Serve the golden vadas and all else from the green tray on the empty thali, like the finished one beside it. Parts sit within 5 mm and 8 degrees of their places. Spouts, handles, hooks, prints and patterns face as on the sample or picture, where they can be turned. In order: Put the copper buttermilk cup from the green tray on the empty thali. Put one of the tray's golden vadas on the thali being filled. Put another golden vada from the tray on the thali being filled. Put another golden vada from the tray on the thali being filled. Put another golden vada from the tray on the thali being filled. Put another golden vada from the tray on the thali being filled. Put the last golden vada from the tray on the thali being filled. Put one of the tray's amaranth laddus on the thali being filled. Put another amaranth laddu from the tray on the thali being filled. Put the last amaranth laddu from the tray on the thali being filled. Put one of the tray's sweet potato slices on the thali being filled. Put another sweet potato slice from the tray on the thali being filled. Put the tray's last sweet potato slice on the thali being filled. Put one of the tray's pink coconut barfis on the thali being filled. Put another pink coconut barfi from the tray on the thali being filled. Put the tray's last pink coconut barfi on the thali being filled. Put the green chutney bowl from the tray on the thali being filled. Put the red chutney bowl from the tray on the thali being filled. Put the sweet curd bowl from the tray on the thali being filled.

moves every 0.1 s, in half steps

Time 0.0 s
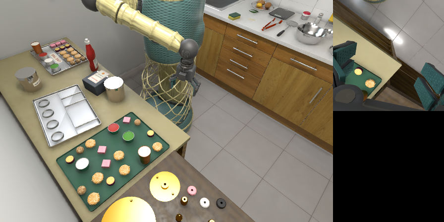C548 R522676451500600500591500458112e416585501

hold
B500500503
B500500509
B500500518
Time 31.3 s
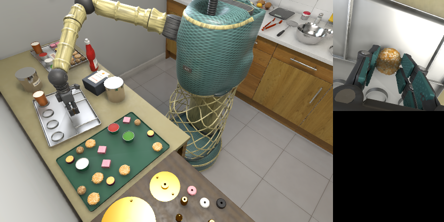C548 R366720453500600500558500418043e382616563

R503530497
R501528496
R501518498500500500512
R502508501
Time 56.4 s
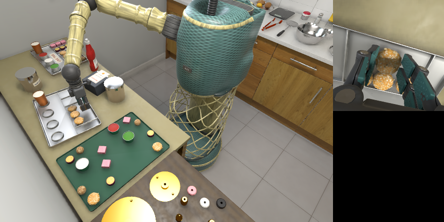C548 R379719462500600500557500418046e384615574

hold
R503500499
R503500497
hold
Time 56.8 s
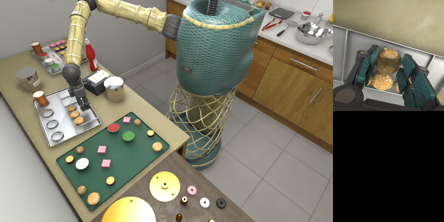C548 R380719462500600500557500418046e384615573

hold
hold
R502516501
R502530501
R500528500
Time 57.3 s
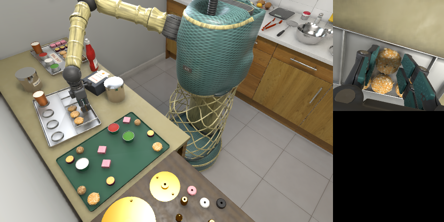C548 R380722462500600500557500418046e383616572

R500518500500500500509
R502508501
R503502499
hold
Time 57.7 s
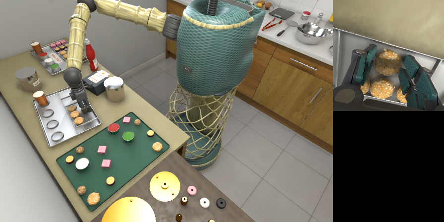C548 R380725462500600500557500418055e383617571

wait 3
R500498500
hold
R499498502
hold
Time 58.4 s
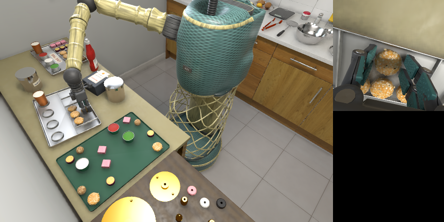C548 R379725462500600500557500418055e383617572

hold
R503498499
hold
R501486498
R501468498
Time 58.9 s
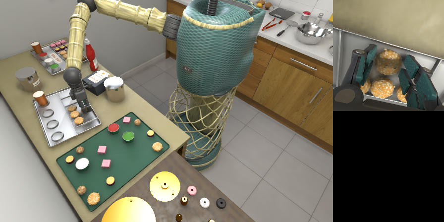C548 R380724462500600500557500418055e383616572

R521454489500504500500
R551448472500510500513
R573456456500520500500e500476466
R586474450500526500500
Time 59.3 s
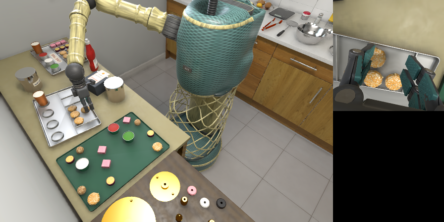C548 R387714458500600500552500415061e384611569

R591490450500528500500
R591496448501528498500
R593498444501530498500
R593498444500530500500
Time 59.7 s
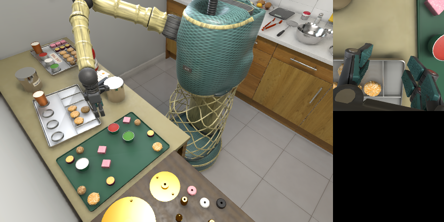C548 R409712445500600500530500404068e384606552

R594500445498528499500e507486417
R594500447498528499500e509488416
R592500446501530498500
R592498446501530498500
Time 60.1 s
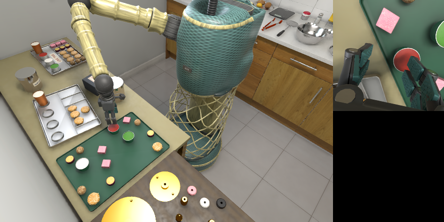C548 R427712435499600500511500401068e386602533

R594500447498528499500
R594500447498528499500
R592500446500530500500
R593498444500530500500
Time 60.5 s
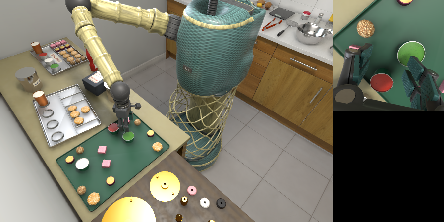C548 R450712422499600500485500401068e393598511

R594498447498528499500e537496411
R593500449498528499500
R592502446499530497500
R592506446501530498500
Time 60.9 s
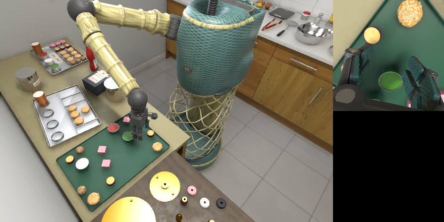C548 R468712411499600500466500406068e403596490

R588510451500530500500
R576512455498528499500
R557518467498524499500
R533522480498518499500
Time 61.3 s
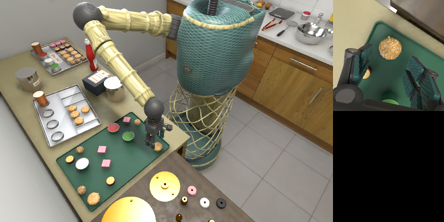C548 R487716400500600500444500417068e414597474

R516516491498512499500
R505506498
hold
R500500500
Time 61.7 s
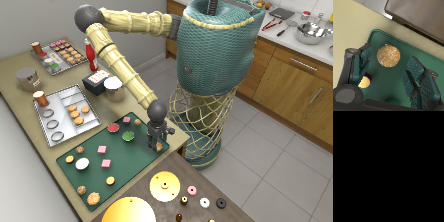C548 R489718399500600500440500420068e415598471

hold
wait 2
R497500501
hold
hold
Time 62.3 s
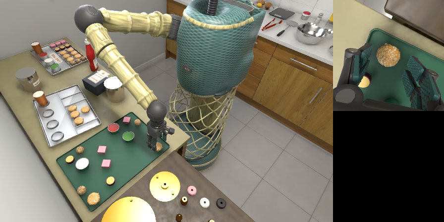C548 R489718399500600500440500420068e415598471

R500504500
R503522499
R503540499
R501536498
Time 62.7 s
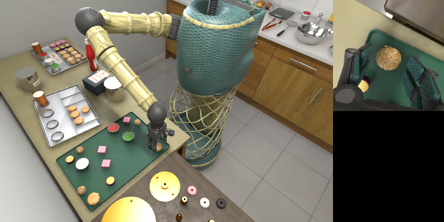C548 R489723399500600500440500420068e415601470

R501522498
R502510501500500500500
hold
R500500500
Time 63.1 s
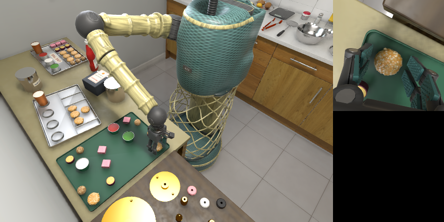C548 R489726399500600500440500420068e416602468

R500500500500500500478
hold
hold
hold
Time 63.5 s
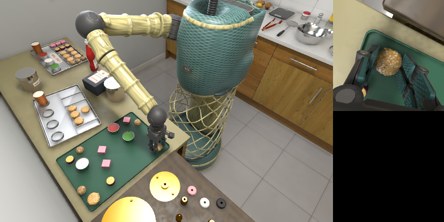C548 R489726399500600500440500420046e416602468

hold
hold
R500480500
R495458502500498500500
R471440515500492500500
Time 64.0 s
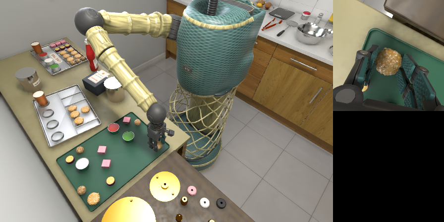C548 R488720399500600500441500419046e415600470

R446434527500484500500
R424450538498476499500
R411472546499470497500
R406488549499468497500
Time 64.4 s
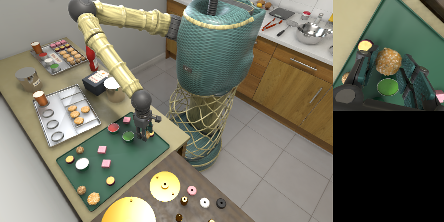C548 R471710408501600499458499409046e404595489

R404496548498468499500
R404498546499468502500
R404498546499468502500
R404500548498468499500
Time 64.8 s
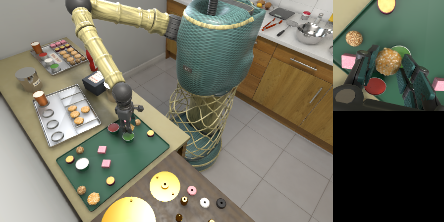C548 R449710419502600497482498402046e393598510

R403500550498468499500
R405500551497468501500
R406500549497468501500
R405500546497468501500
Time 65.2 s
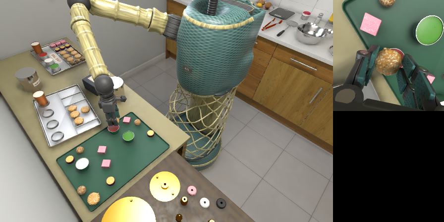C548 R428710430503600495507495400046e386602532

R404500546497468501500e482530589
R406502547497468501500
R406504549499468502500
R406506547497468503500
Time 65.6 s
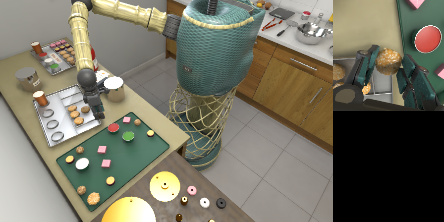C548 R406711440504600494531493405046e383609552

R409512546497468503500
R419522541497468501500
R433530533497468501500
R456532520499474502500
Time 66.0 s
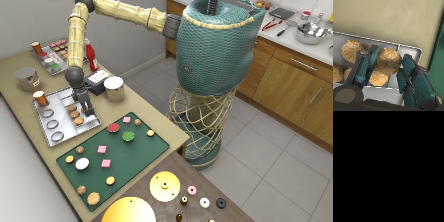C548 R391715448505600493551491414046e383615565

R481528510499482502500
R494516504
hold
R503498499499500502500
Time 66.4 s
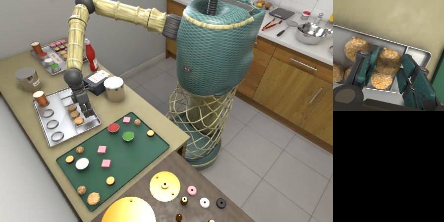C548 R388719450505600493557491419046e382617566

hold
hold
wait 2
R503498499
hold
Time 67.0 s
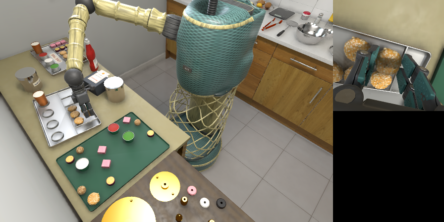C548 R388719449505600493558491419046e382617566

hold
hold
R501516498
R501532498
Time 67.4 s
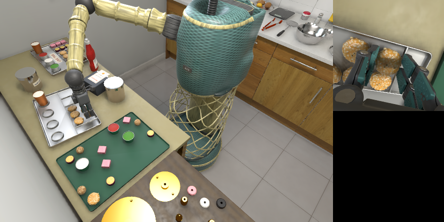C548 R388721449505600493558491419046e382617565

R503530499
R502520501500500500506
R502508501
hold
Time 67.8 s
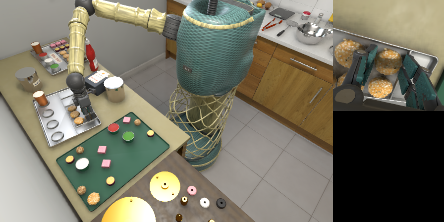C548 R388725449505600493558491419052e382619564

hold
hold
hold
R500480500
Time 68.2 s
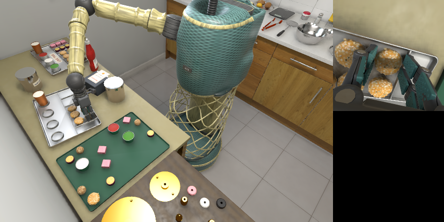C548 R388725449505600493558491419052e382619564

R502460494
R512448468500502500500
R521446437502506501516
R524460415502508501500e500480417
